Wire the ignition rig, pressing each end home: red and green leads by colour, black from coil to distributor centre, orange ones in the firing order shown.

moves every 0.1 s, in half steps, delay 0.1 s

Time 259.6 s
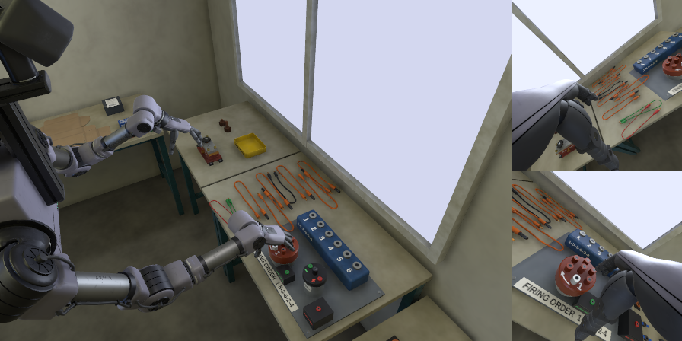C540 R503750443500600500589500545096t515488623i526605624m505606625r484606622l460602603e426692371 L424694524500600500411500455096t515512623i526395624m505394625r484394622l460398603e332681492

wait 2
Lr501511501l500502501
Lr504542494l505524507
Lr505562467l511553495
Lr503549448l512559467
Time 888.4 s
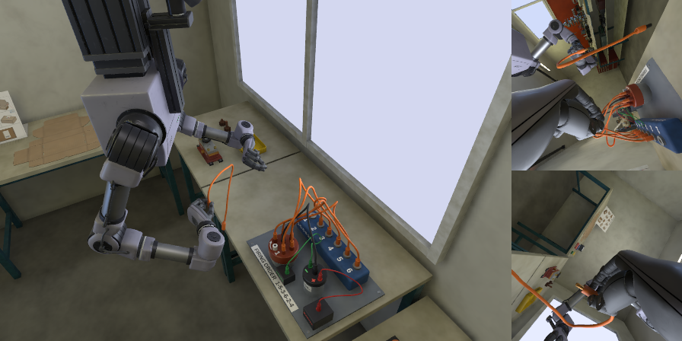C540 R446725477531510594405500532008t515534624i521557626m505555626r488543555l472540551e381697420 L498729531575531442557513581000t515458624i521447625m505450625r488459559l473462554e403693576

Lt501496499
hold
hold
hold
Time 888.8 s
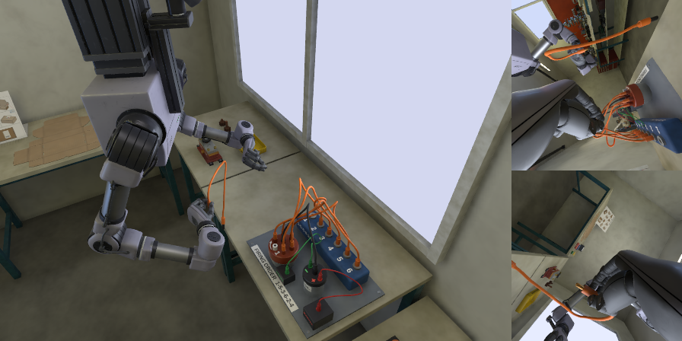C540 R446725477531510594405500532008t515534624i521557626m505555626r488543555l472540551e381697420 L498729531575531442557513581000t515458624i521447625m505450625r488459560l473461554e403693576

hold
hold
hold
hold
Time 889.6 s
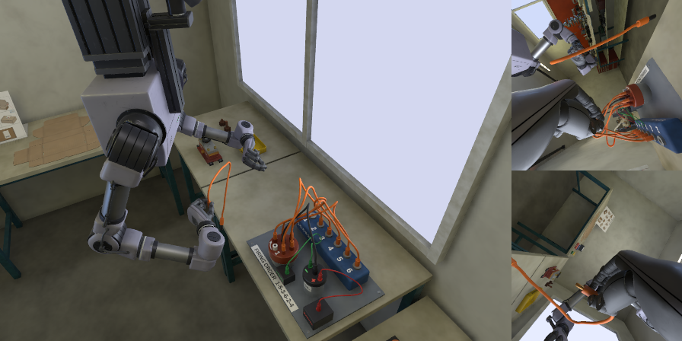C540 R446725477531510594405500532008t515534624i521557626m505555626r488543555l472540551e381697420 L498729531575531442557513581000t515458624i521447625m505450625r488459560l473461554e403693576

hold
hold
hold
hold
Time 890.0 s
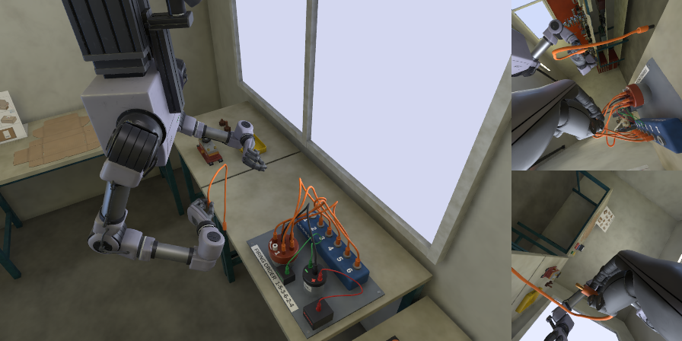C540 R446725477531510594405500532008t515534624i521557626m505555626r488543555l472540551e381697420 L498729531575531442557513581000t515458624i521447625m505450625r488459560l473461554e403693576

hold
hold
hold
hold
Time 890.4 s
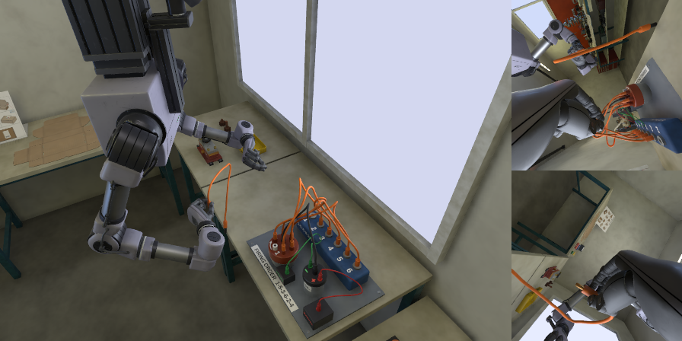C540 R446725477531510594405500532008t515534624i521557626m505555626r488543555l472540551e381697420 L498729531575531442557513581000t515458624i521447625m505450625r488459560l473461554e403693576

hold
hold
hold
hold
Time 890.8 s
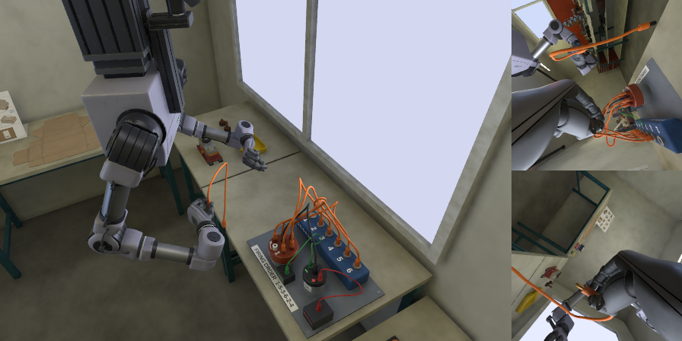C540 R446725477531510594405500532008t515534624i521557626m505555626r488543555l472540551e381697420 L498729531575531442557513581000t515458624i521447625m505450625r488459560l473461554e403693576

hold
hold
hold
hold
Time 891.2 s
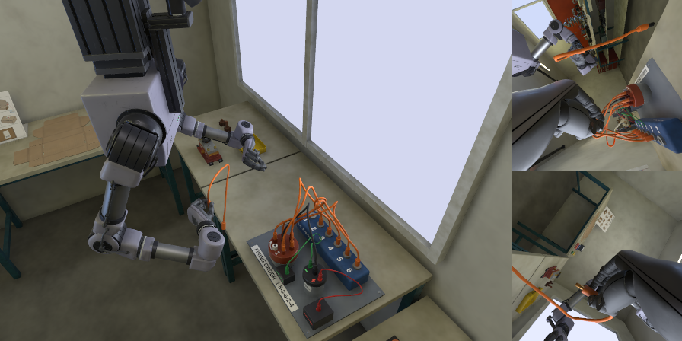C540 R446725477531510594405500532008t515534624i521557626m505555626r488543555l472540551e381697420 L498729531575531442557513581000t515458624i521447625m505450625r488459560l473461554e403693576

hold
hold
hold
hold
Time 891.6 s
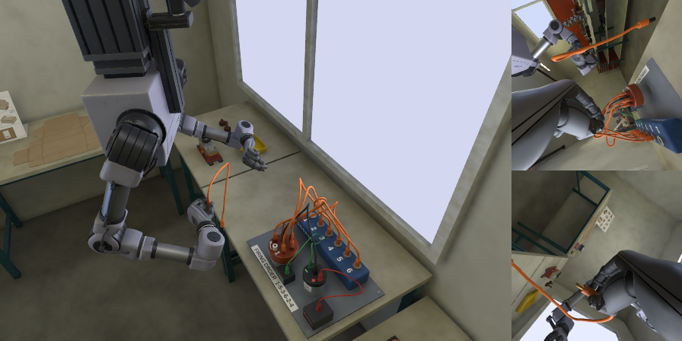C540 R446725477531510594405500532008t515534624i521557626m505555626r488543555l472540551e381697420 L498729531575531442557513581000t515458624i521447625m505450625r488459560l473461554e403693576

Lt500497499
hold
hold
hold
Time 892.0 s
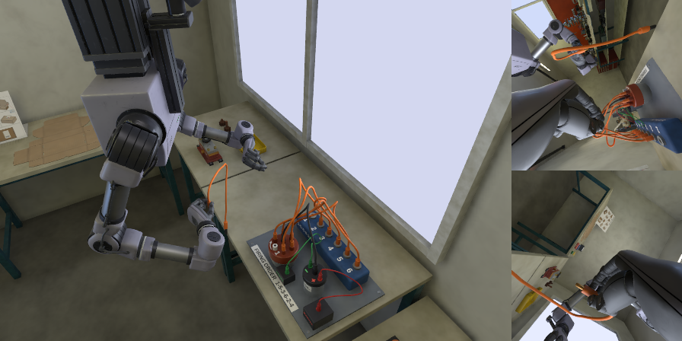C540 R446725477531510594405500532008t515534624i521557626m505555626r488543555l472540551e381697420 L498729531575531442557513581000t515458624i521447625m505450625r488459560l473461554e403693576

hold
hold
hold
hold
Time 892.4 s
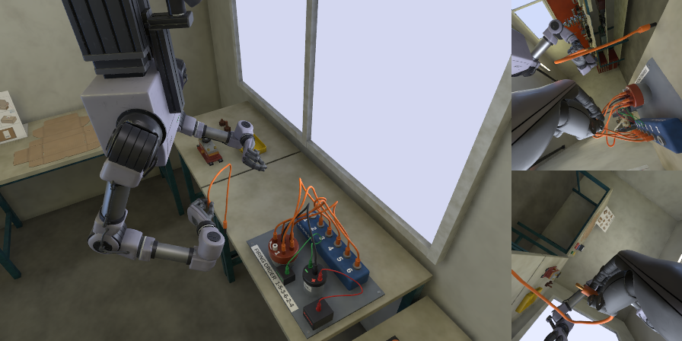C540 R446725477531510594405500532008t515534624i521557626m505555626r488543555l472540551e381697420 L498729531575531442557513581000t515458624i521447625m505450625r488459560l473461554e403693576

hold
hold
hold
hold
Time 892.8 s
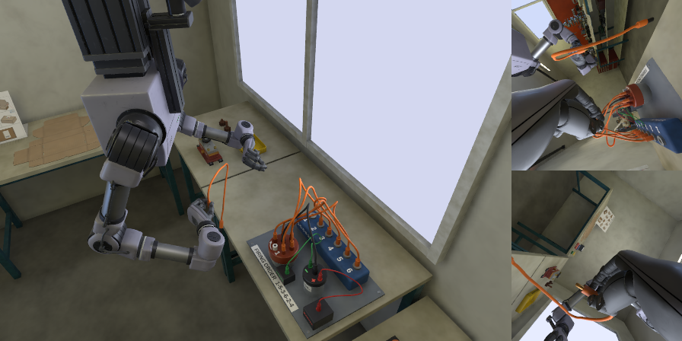C540 R446725477531510594405500532008t515534624i521557626m505555626r488543555l472540551e381697420 L498729531575531442557513581000t515458624i521447625m505450625r488459560l473461554e403693576

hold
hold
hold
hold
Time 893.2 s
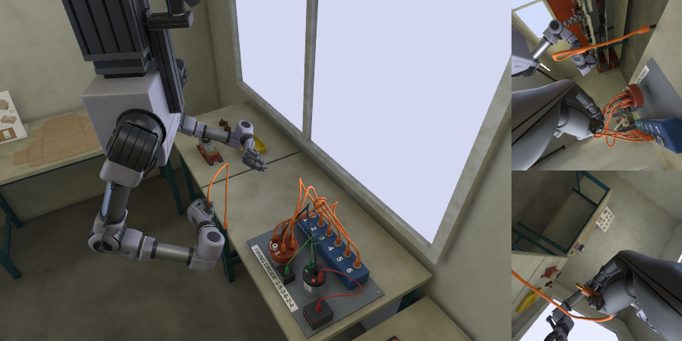C540 R446725477531510594405500532008t515534624i521557626m505555626r488543555l472540551e381697420 L498729531575531442557513581000t515458624i521447625m505450625r488459560l473461554e403693576

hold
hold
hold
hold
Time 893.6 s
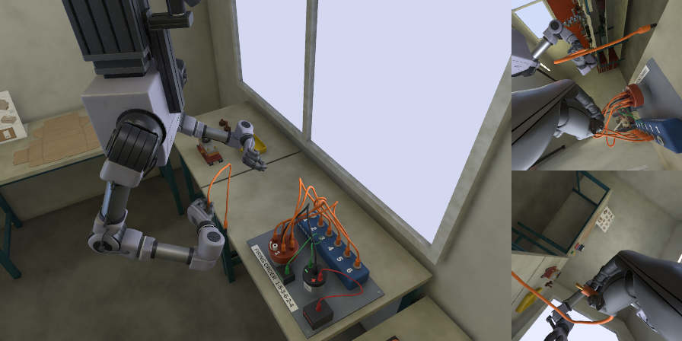C540 R446725477531510594405500532008t515534624i521557626m505555626r488543555l472540551e381697420 L498729531575531442557513581000t515458624i521447625m505450625r488459560l473461554e403693576

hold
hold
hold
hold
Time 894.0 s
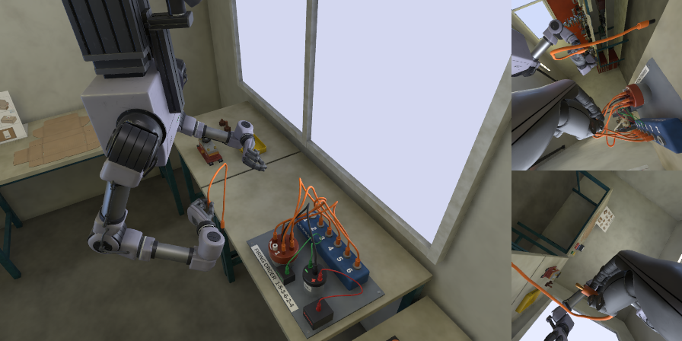C540 R446725477531510594405500532008t515534624i521557626m505555626r488543555l472540551e381697420 L498729531575531442557513581000t515458624i521447625m505450625r488459560l473461554e403693576

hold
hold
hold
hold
